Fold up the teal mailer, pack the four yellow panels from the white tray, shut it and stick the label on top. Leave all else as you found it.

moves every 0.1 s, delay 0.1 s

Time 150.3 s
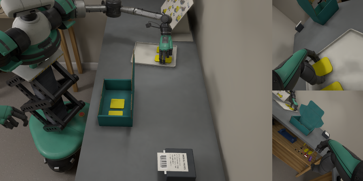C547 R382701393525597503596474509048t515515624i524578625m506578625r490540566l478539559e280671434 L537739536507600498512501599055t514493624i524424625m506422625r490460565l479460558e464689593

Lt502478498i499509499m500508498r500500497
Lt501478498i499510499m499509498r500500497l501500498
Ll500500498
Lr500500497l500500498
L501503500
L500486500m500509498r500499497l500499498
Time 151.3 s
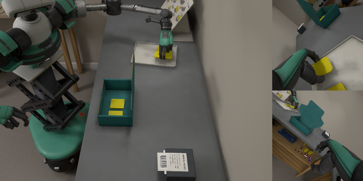C547 R383701393525597503596475509048t515515624i524578625m506578625r490540566l478539559e280671434 L534728534506600497511502599045t515486624i523427625m506426625r490459558l478459553e463686596

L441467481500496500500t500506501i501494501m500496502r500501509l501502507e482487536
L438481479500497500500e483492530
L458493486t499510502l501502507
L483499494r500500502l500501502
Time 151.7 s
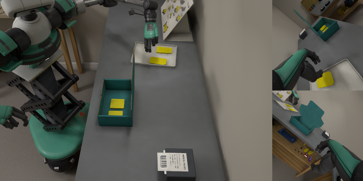C547 R382701393525597503596474509048t515515624i524578625m506578625r490540566l478539559e280671434 L515714528508600498506502600027t516473623i523431625m506431624r490460561l479460555e456681610

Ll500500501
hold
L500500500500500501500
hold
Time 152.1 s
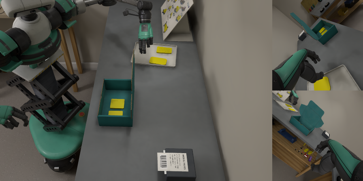C547 R383701393525597503596475509048t515515624i524578625m506578625r490540566l478539559e280671434 L508713525507600498506502600039t515480624i524426626m506427625r490460566l479461559e455681612

hold
L511506504501502501500t500501500i500499500m500499500
L522512507501504502500t500506500i500493500m500493500
L532518510502506503500t500512500i500488500m500488500
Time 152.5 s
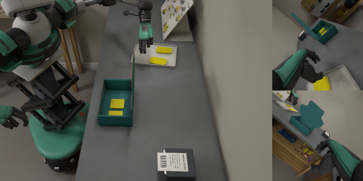C547 R382700393525597503596474509048t515515624i524578625m506578625r490540566l478539559e280671434 L509713526506600498506501600039t515480624i524426626m506427625r490460566l479461560e456682611

L536521512502507503500t500513500i500487500m500487500
L537523512502507503500
L534523511502506502500
L523523507502504501500
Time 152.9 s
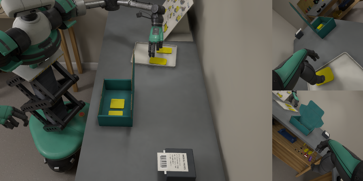C547 R383701393525597503596475509048t515515624i524578625m506578625r490540566l478539559e280671434 L523722531501600500516500599065t515493624i524413626m506413625r490460566l479461560e462684600

L511521504
L503513502
hold
hold
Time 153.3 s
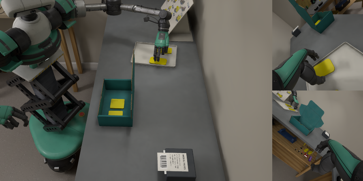C547 R383701393525597503596475509048t515515624i524578625m506578625r490540566l478539559e280671434 L529730533500600502519498598067t515494624i524412626m506412625r490460566l479461560e464687594

hold
L499500494496502501500
L498500489492503502500
L497501484489504503500
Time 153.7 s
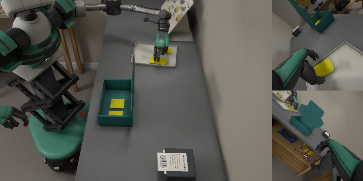C547 R382701393525597503596475509048t515515624i524578625m506578625r490540566l478539559e280671434 L529730532500600500520500598067t515494624i524412626m506412625r490460566l479461560e464687593

L497502483488504503500
L497507484489503503500
L498511487491502502500
L499513492
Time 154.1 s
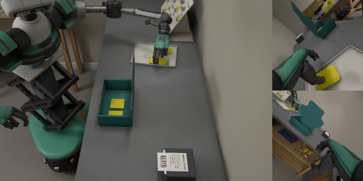C547 R382701393525597503596475509048t515515624i524578625m506578625r490540566l478539559e280671434 L528731526496599486525515596067t515494624i524412626m506412625r490460566l479461560e465690590

L499511498498501500500
L500506500
hold
hold
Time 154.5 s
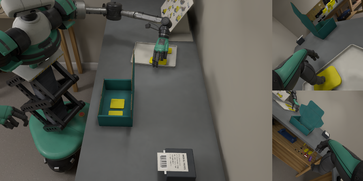C547 R382700393525597503596474509048t515515624i524578625m506578625r490540566l478539559e280671434 L527735523495598480526521594067t515494624i524412626m506412625r490460566l479461560e465693589

hold
L501504504
L502504509e500497503
L503503511
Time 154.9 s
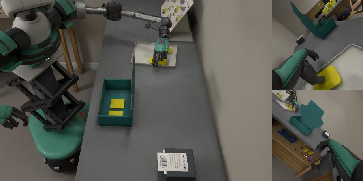C547 R382701393525597503596474509048t515515624i524578625m506578625r490540566l478539559e280671434 L527735523495598480526520594066t515493624i524412626m506412625r490460566l479461560e465693589

L504503512t500505500
L504503512
L503502512t500507500
L502497508
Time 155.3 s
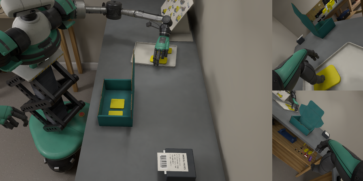C547 R382701393525597503596474509048t515515624i524578625m506578625r490540566l478539559e280671434 L529735527495598480526521594064t515491624i524412626m506412625r490460566l479461560e465691589

L502492505501500500500t500507500
L503491509506500499500
L503494515512500497500t500499500
L504497519515500496500t500497500
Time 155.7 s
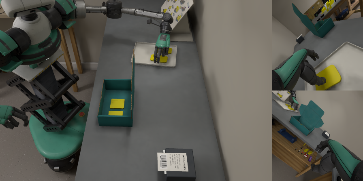C547 R383701393525597503596475509048t515515624i524578625m506578625r490540566l478539559e280671434 L529733530495598483526518595070t515497624i524412626m506412625r490460566l479461560e465690590

L504497518514500496500
L503498512509500497500
hold
hold
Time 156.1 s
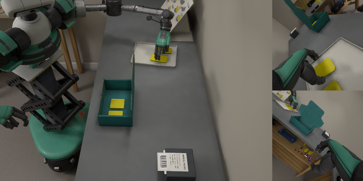C547 R382701393525597503596475509048t515515624i524578625m506578625r490540566l478539559e280671434 L531732538500600501527499596068t515495624i524412626m506412625r490460566l479461560e465687591

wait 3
L500500499
hold
hold
L499500500
hold
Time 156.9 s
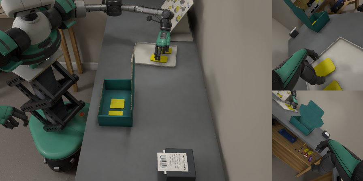C547 R382701393525597503596475509048t515515624i524578625m506578625r490540566l478539559e280671434 L531732538501600501527498596068t515495624i524412626m506412625r490460566l479461560e465687591

hold
L500503501500499500500
L500507501500498500500
L500511501500497500500
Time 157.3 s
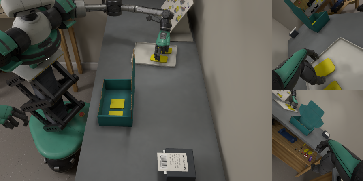C547 R382701393525597503596475509048t515515624i524578625m506578625r490540566l478539559e280671434 L531732538501600501526498596068t515495624i524412626m506412625r490460566l479461560e465687591

L500512500
L500513500
L500512500500499500500
L500510500
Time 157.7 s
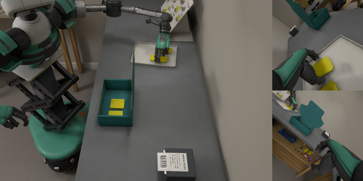C547 R382701393525597503596475509048t515515624i524578625m506578625r490540566l478539559e280671434 L531737538500600502524498597068t515495624i524412626m506412625r490460566l479461560e464689592

L500507500
hold
L500505501
hold
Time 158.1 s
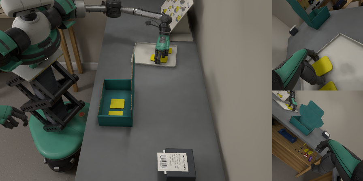C547 R382700393525597503596474509048t515515624i524578625m506578625r490540566l478539559e280670434 L531739538501600501523499597067t515495624i524412626m506413625r490460566l479461560e464690592

Lm501499501
Lt500497500i500502500m501502501
L501505501501500500500t500491500i500508500m500508500
L501505501500500500500t500488500i500512500m500512500
Lt500488500i500512500m500512500
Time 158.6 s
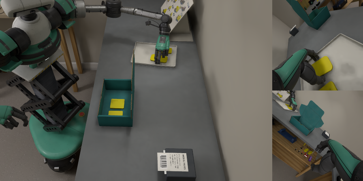C547 R382701393525597503596474509048t515515624i524578625m506578625r490540566l478539559e280671434 L531739538501600500523500597065t515493624i524414625m506413625r490460566l479461560e464690592

Lt500499500i499500500m500499500
L500506500500501501500t501493500i500499500m500500499l500500499
Lt501488499i499501500m500503499r500500497l500500497
Lt501485499i500504500m500506499
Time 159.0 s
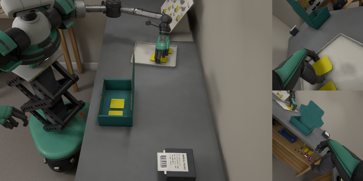C547 R382701393525597503596474509048t515515624i524578625m506578625r490540566l478539559e280671434 L531739538500600500523500597056t515490624i524419625m506419625r490460566l479461560e464690592

L500505500500500500500t501485499i500505499m500506499r500500497l501500497
L500504500t501485499i500506499m500506499r500500497l501499498
L500503500501500500500t501483498i499509499m500509498r500500497l501499498
Lr500500497l500500498
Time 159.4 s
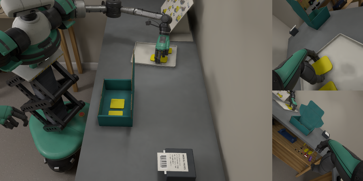C547 R382701393525597503596474509048t515515624i524578625m506578625r490540566l478539559e280671434 L531739538500600500523500597054t515488624i524420625m506420625r490460562l479460556e464690592

Lr500500497l500500498
hold
L501502501t501483498r500499498l500499498
hold
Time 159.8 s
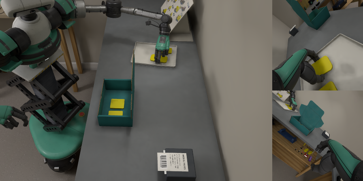C547 R382701393525597503596474509048t515515624i524578625m506578625r490540566l478539559e280671434 L531739538500600501523499597053t515488624i523420625m506420625r490460558l479460553e464690592

hold
L500494501r499499499l500499499
L500485501
L500475500i500508499l500499499
L500471500r500499499e501487501
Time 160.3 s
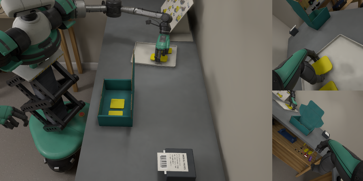C547 R383701393525597503596475509048t515515624i524578625m506578625r490540566l478539559e280671434 L531737538500600501523499597053t515488624i523420625m506420625r490459557l478458552e464689593

L500474500e501487500
L500481500r500498499
L500490500
hold
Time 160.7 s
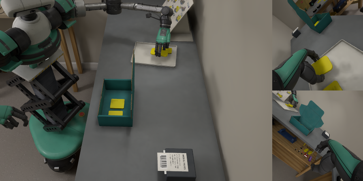C547 R382700393525597503596474509048t515515624i524578625m506578625r490540566l478539559e280670434 L531727538500600501523499597053t515488624i524420625m506420625r490458556l478458551e464684593

hold
hold
L486489495500497500500
L471478490500494500500
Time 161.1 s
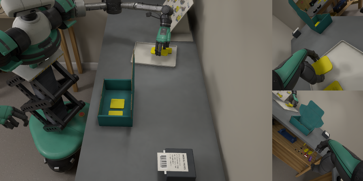C547 R383701393525597503596475509048t515515624i524578625m506578625r490540566l478539559e280670434 L531726538500600501523499597053t515488624i524420625m506420625r490457556l478458551e465684593

L458470487500492500500
L451470484500491500500
L445477481500492500500
L442486479499494501500
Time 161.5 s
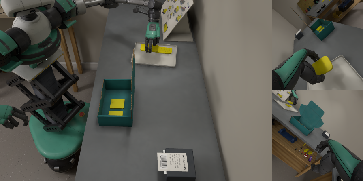C547 R382700393525597503596474509048t515515624i524578625m506578625r490540566l478539559e280670434 L513714532501600501511499599053t515488624i524420625m506420625r490457556l478458551e459683606

L440494479499496501500
L440498479500497501500
L440500477500497501500e491495512
L444500473500497501500e497495505
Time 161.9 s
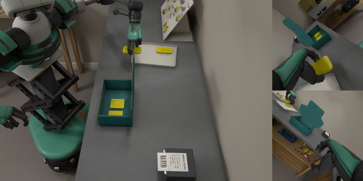C547 R382701393525597503596475509048t515515624i524578625m506578625r490540566l478539559e280670434 L489712522501600501506499600053t515488624i524420625m506420625r490457556l478458551e452681615

L457500461
L473501448500499500500
L488501439
L497502437
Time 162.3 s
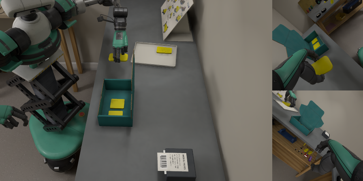C547 R382700393525597503596475509048t515515624i524578625m506578625r490540566l478539559e280671434 L473712505500600501503499600053t515488624i524420625m506420625r490457556l478458551e456681610

L500501436
L500501436499500500500e518498441
L500501436e512496441
L501502436e507497440
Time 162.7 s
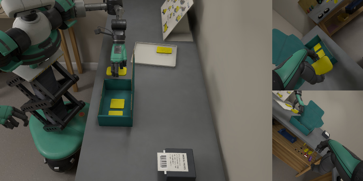C547 R383701393525597503596475509048t515515624i524578625m506578625r490540566l478539559e280671434 L473713482500600501503499600053t515488624i524420625m506420625r490457556l478458551e467682586

L501505437e502499440
L501513442e497503446
L502531461e496512466
L503549482e496522487
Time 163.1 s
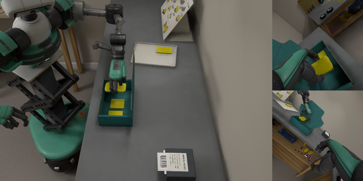C547 R382701393525597503596475509048t515515624i524578625m506578625r490540566l478539559e280671434 L474717454500600501503499600053t515488624i524420625m506420625r490457556l478458551e468681562

L503551497499499500500e498523500
L503537500e498516503
L502525501
L501515500
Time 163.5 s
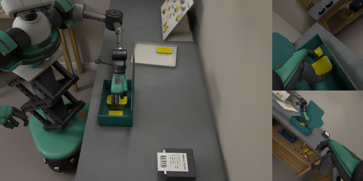C547 R383700393525597503596475509048t515515624i524578625m506578625r490540566l478539559e280671434 L474735452500600501503499600053t515488624i524420625m506420625r490457556l478458551e467689558

L500509501
L500504501
L500504501
hold
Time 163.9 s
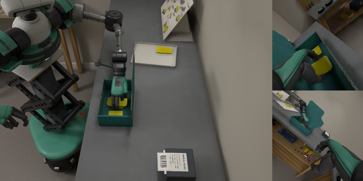C547 R382700393525597503596474509048t515515624i524578625m506578625r490540566l478539559e280670434 L474737452500600500502500600053t515488624i524420625m506420625r490457556l478458551e467691559

hold
Lt501491500i500504500m500504500
L500502501t500499500i500500501m500500501
L500501501t500501500i500499500m500499500
L500497500t500502500i500499500m500499500
L500480500t500502500i500498499m500498499
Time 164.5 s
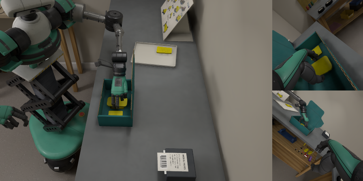C547 R382701393525597503596475509048t515515624i524578625m506578625r490540566l478539559e280671434 L474737452500600500502500600056t515490624i524419625m507419625r490457556l478458551e467691559

L499460502t500502500i500497500m500497500
L499445511t500505500i500494500m500494500r500502503l501502502e504475508
L498444524t500504500r500503504l500501503e505475519
L500460544r500501505l501502506e504484539
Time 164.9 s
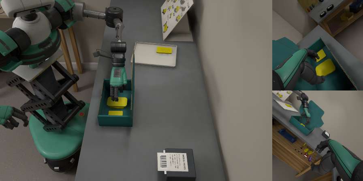C547 R382701393525597503596474509048t515515624i524578625m506578625r490540566l478539559e280671434 L474721454500600500502500600064t515493624i524414625m507414625r490458557l479459552e467685560

L500481561r500501503l500501504e501496557
L501494571r500500502e495501568
L500499573r500500502l500500502e489502569
L500499573r500500502
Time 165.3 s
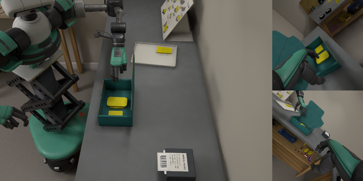C547 R383700393525597503596474509048t515515624i524578625m506578625r490540566l478539559e280671434 L474713479500600500502500600068t515495624i524413625m507412625r490460562l478460557e468681581

L501500572t500499500r500500502
L505498571r500500502l500500501
L511499569501501500500r500500502
L529499559500501500500r500500502
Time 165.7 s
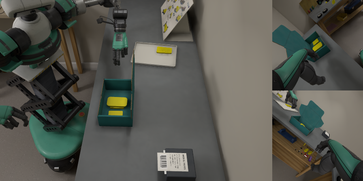C547 R382701393525597503596474509048t515515624i524578625m506578625r490540566l478539559e280671434 L475712508501600500502500600067t515495624i524413625m507412625r490459564l478460558e458681608

L548498547498500499500l501500501
L561498536498500499500
L565498531498500499500l501501501e504499495
L565498529497500499500e509500489
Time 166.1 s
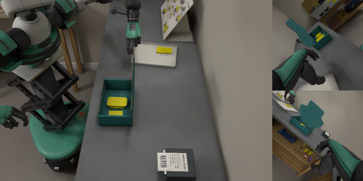C547 R382701393525597503596474509048t515515624i524578625m506578625r490540566l478539559e280671434 L494711526502600497503503600067t515494624i524413625m507412625r490460566l479460559e450681619

L565499530496500498500e511500486
L563507530495501497500
L562514529493500495500
L560525528492500495500
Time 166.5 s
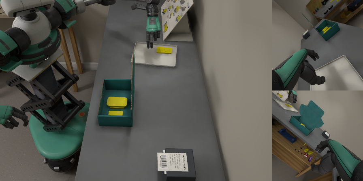C547 R382701393525597503596474509048t515515624i524578625m506578625r490540566l478539559e280670434 L520712539505599490504510599067t515494624i524413625m507412625r490460566l479461560e454681613

L554532526491500494500
L536535517493500495500
L518533509
L506521502
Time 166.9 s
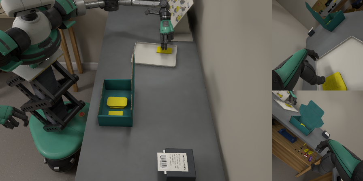C547 R383701393525597503596475509048t515515624i524578625m506578625r490540566l478539559e280670434 L539725547511597479505520598067t515494624i524413625m507412625r490460566l479461560e459686605

L501508500500500499500
hold
hold
L499507500
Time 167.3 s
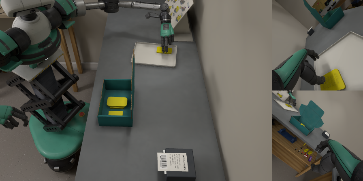C547 R382701393525597503596474509048t515515624i524578625m506578625r490540566l478539559e280670434 L540728548512597479505521598067t515494624i524413625m507412625r490460566l479461560e459688603

L499514500
L499518500
L499517499
L499511500
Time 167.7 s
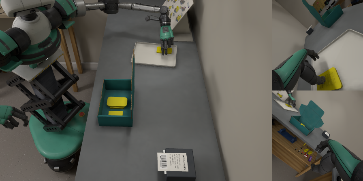C547 R382701393525597503596475509048t515515624i524578625m506578625r490540566l478539559e280670434 L539734548512597479505520598067t515494624i524413625m507412625r490460566l479461560e459690603

hold
Lt501500500
L501505500t502500500
L500505500
L496505498t502501500e499498505
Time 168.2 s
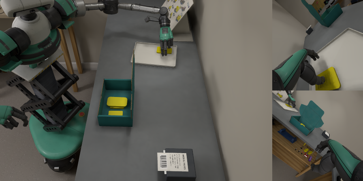C547 R382701393525597503596474509048t515515624i524578625m506578625r490540566l478539559e280670434 L539734548512597480505520598067t514494624i524413625m507412625r490460566l479461560e459691604

L492505497t503501501
L489505497
L488504497
L488504497t506500501
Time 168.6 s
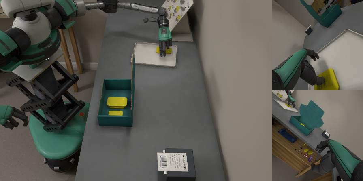C547 R382701393525597503596474509048t515515624i524578625m506578625r490540566l478539559e280671434 L537735547512597480505520598068t512495624i524413625m507412625r490460566l479461560e457690607

L488504496
L487504496t508499500
L488503496
L492499498t509498500
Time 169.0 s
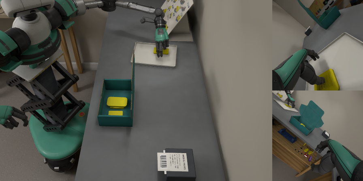C547 R382701393525597503596474509048t515515624i524578625m506578625r490540566l478539559e280671434 L533735545513597480505520598068t512496625i524413625m507412625r490460566l479461560e455689611

L497494500
L501493506503502503500
L502494512507505504500t498500500
L504496516511508505500t495500500
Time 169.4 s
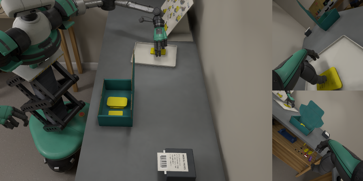C547 R382701393525597503596475509048t515515624i524578625m506578625r490540566l478539559e280671434 L530733546511598481506518598067t520494624i524413625m507412625r490460566l479461560e454689612

L504497519513509505500
L504498516512508505500
L503499512509506504500
L501499506505503502500
